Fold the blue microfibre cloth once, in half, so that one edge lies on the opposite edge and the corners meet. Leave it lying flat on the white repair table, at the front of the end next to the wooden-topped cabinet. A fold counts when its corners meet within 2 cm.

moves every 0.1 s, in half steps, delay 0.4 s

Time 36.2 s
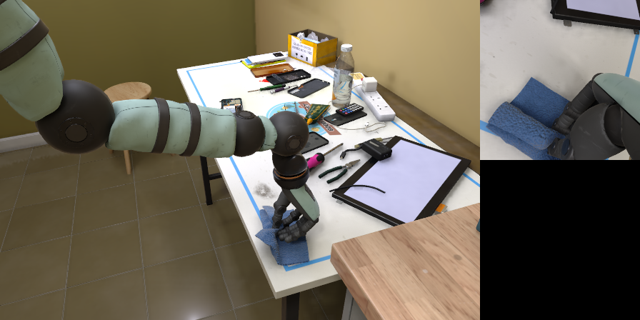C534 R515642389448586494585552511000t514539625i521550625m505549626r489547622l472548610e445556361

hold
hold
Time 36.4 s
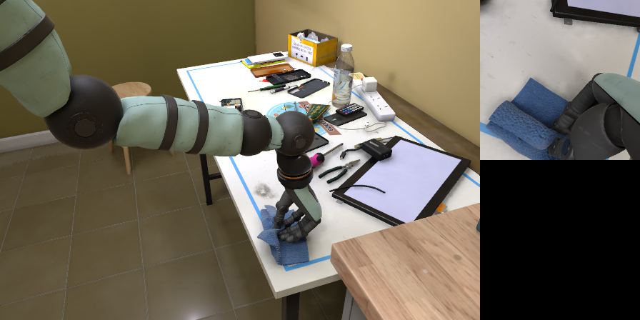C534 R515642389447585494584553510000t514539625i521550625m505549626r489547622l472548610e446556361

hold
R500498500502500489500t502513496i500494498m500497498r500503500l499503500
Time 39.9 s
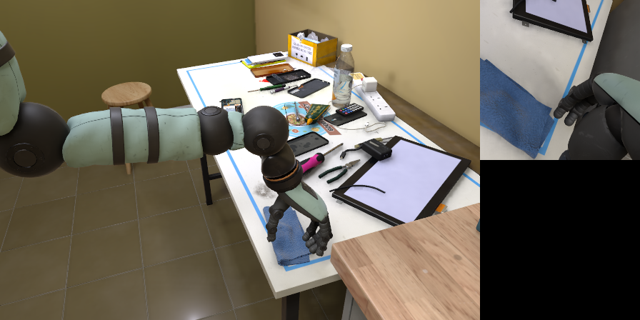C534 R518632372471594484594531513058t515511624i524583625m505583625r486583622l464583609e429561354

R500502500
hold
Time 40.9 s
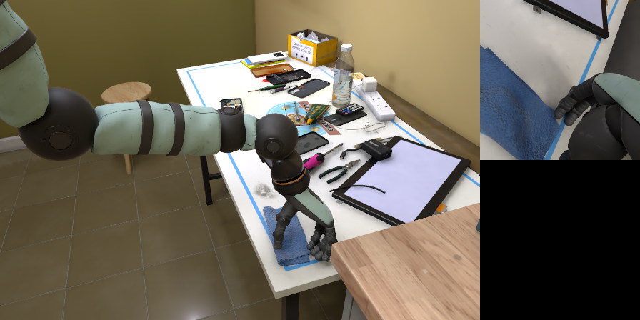C534 R521638374470592474593535514058t515511624i524583625m505583625r486583622l464583609e437559359

R498502492
R499502487
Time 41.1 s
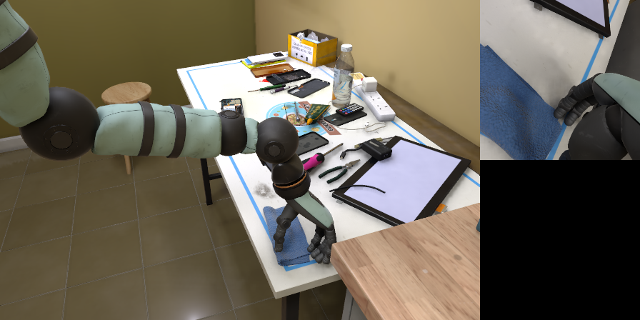C534 R521640374470592474593534514058t515511624i524583625m505583625r486583622l464583609e438559359

R500502486
R500502486
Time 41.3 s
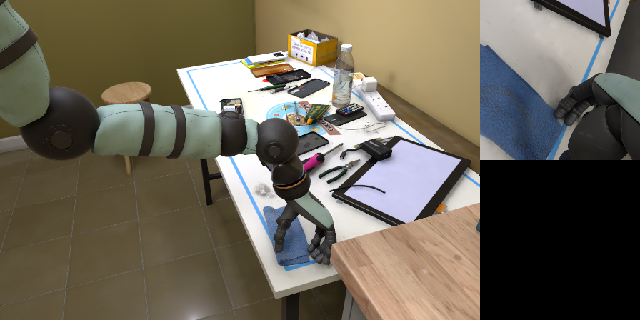C534 R521640374470592474593534514057t515511624i524582625m505583625r486583622l464583609e438559359

R499502487
R498502492
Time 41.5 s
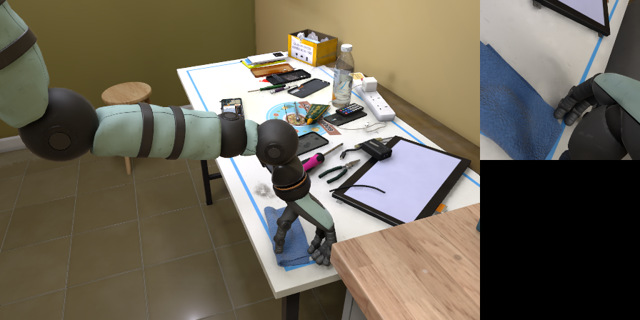C534 R521640373470592474593534514057t515511624i524582625m505583625r486583622l464583609e437559359

R498500496
R498494499i500502500
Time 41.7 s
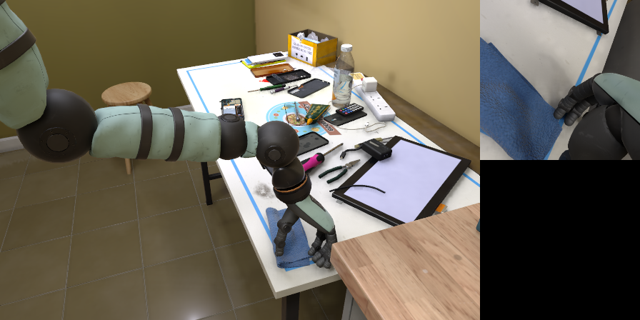C534 R522640371470592475593534514057t515511624i524582625m505583625r486583622l464583609e437559358

R500488500500500500500
R500476500i500501500
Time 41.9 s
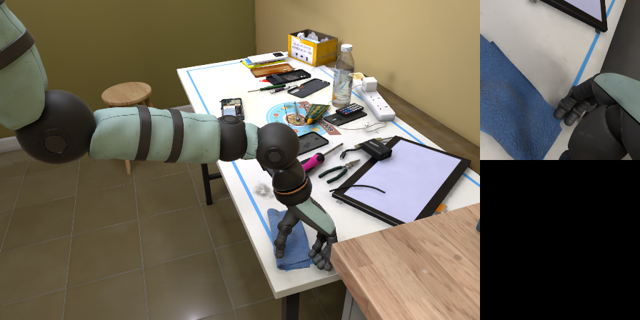C534 R521640370470592475593534514057t515511624i524582625m505583625r486583622l464583609e437559358

R499466497503500499500i500499500
R495460497511504498500
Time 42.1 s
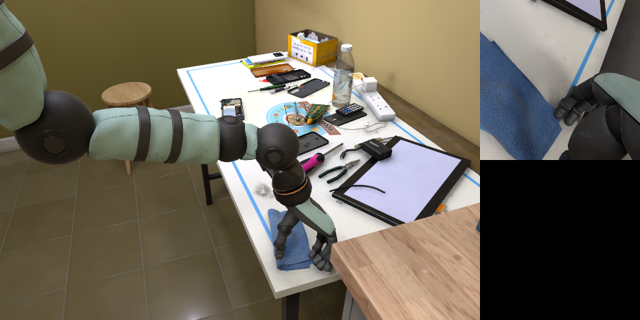C534 R521640370470592475593534514058t515511624i524583625m505583625r486583622l464583609e437559358

R488456493517506496500
R479462489521506497500
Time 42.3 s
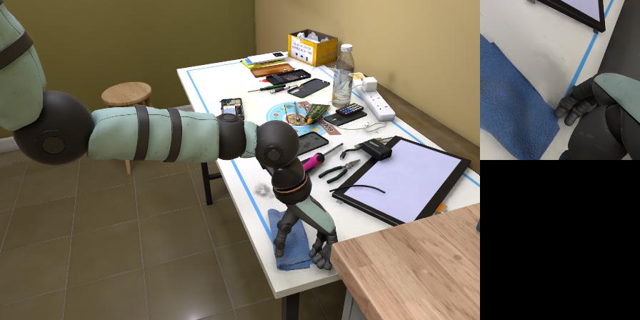C534 R521639370470592475593534514058t515510624i524584625m505583625r486583622l464583609e436559358

R475468491522508495500
R477478492518506495500
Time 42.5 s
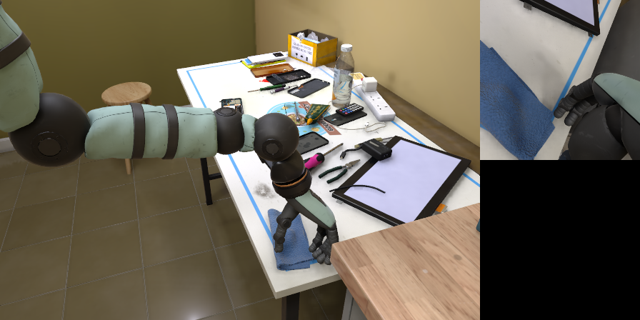C534 R521634370471593477593533515058t515510624i524583625m505583625r486583622l464583609e435560357

R482488495512502496500
R491496499
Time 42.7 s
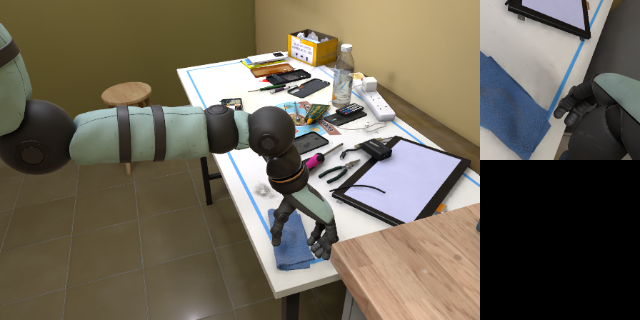C534 R519629369472595484594531515058t515510624i524583625m505583625r486583622l464583609e431561355

R497500501
hold
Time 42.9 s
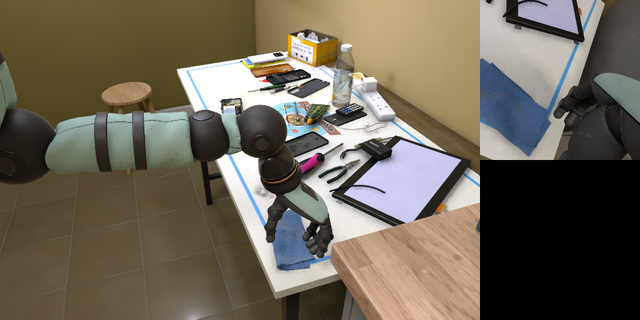C534 R516626368473596492595527514058t515510624i524583625m505583625r486583622l464583609e425562352

hold
R504506500499498494500t500502500i500498500m500498500r500498500l501497500
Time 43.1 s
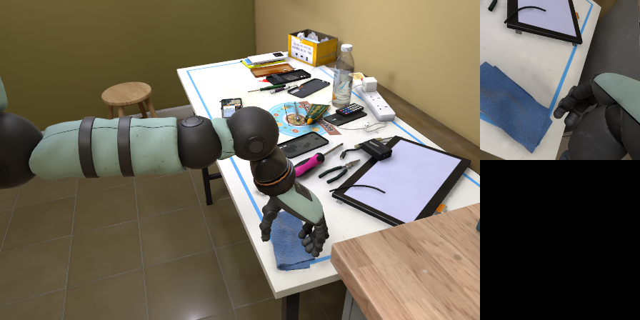C534 R515625368475597496596526515058t515510624i524583625m505583625r486583622l464583609e421563350

R508514503498494489500t500506500i500495500m500495500r500495500l501494500
R510522504495490485500t500509500i499492500m500492500r501492500l502492500
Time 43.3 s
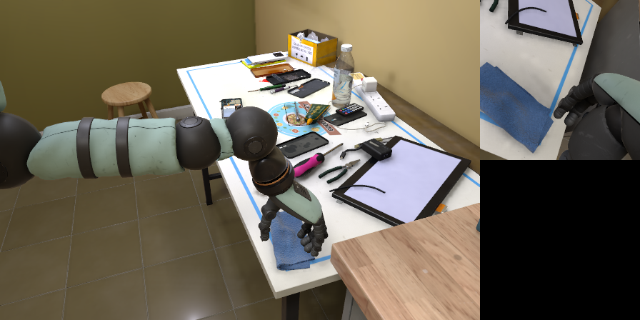C534 R515625368475597496596526515058t515510624i524583625m505583625r486583622l464583609e421563350

R514524504493486481500t500510500i499490500m500490500r501490500l502491500
R517526503491486477500t500511500i499489500m500489500r501489500l502490500
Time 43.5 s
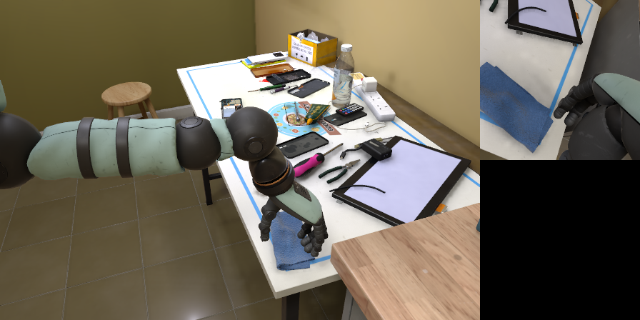C534 R515625368475597496595526515058t515510624i524583625m505583625r486583622l464583609e421563350

R517528503492486476500t500510500i499490500m500489500r501494500l501495500
R514530504492484476500t500503500i500495500m500495500r500495500l501495500
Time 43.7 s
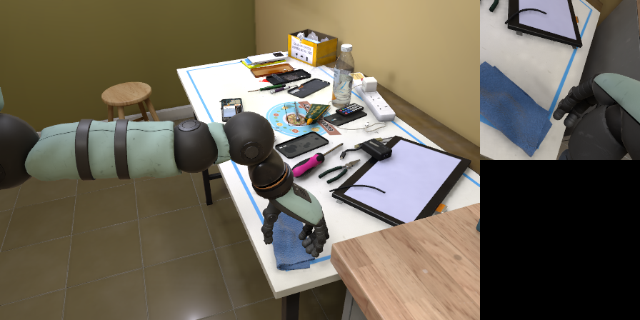C534 R516627368479598495596522517053t515513624i524581625m505581625r486581622l465580609e420563350

R514528504493484477500t500503500i500497500m500496500r500496500l501496500
R514526504494486480500i500498500m500499500
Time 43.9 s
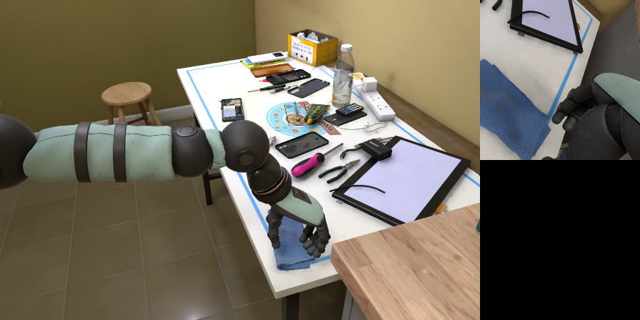C534 R518630369488599490596514522037t515521624i523573625m505573625r487573622l467573609e419563350

R513522501495490482500t501507498i500495499m500498499
R509516501497492486500t500502500i500499500m500499500
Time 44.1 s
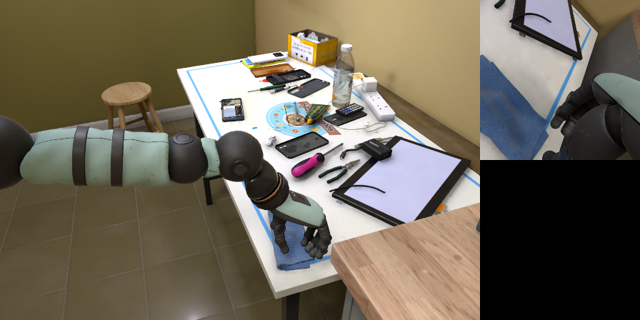C534 R521633369498599486596506528025t515527624i522566626m505566625r487568622l467569609e418563350

R506510502496494491500t500502500i500499500m500499500
R502506501t500505499i500497499m500498500
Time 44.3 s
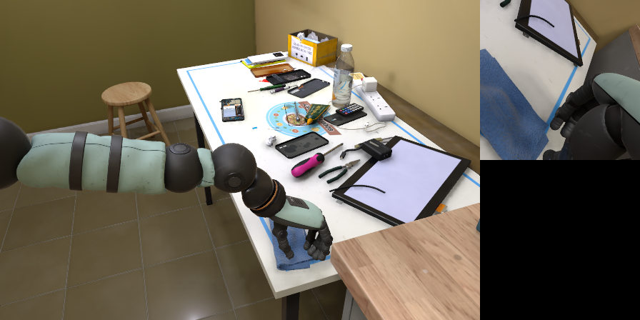C534 R522636369505599484595500532024t515527624i522565626m505565625r488566622l468567609e416563350

Rt500499500i500501500m500501500
R500500500m500501500
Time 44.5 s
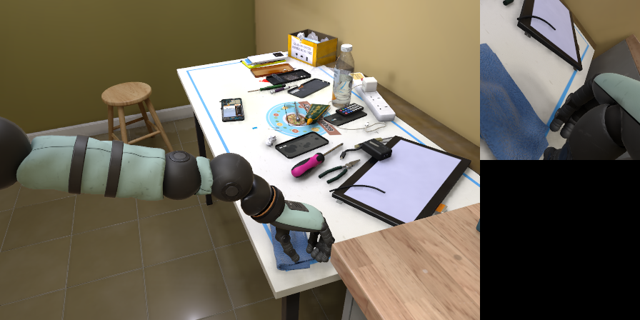C534 R524638369512598482593495536019t515530624i522563625m505564625r488565622l468565609e416563350

hold
R502500501
